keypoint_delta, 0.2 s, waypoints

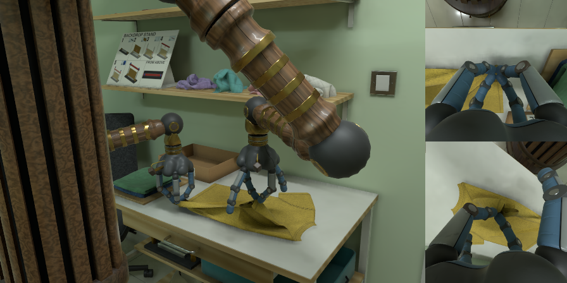R 125 494 1048, 0 100 0, -60 0 80, 0, tips 0 -10 174, 116 0 177, 0 7 173, -116 0 177. L -153 568 1224, 0 100 0, -99 0 -12, 5, tips 0 12 175, 13 0 174, 1 -12 174, -13 0 174. Base. Camera 617, -1 28 96, 100 4 0

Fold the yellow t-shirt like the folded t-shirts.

R486502479498499498498499498t500513491i500500500m500479485r500500500 L494504492505500499495500498t500486490i477500484m499522485r522500485 B500500500
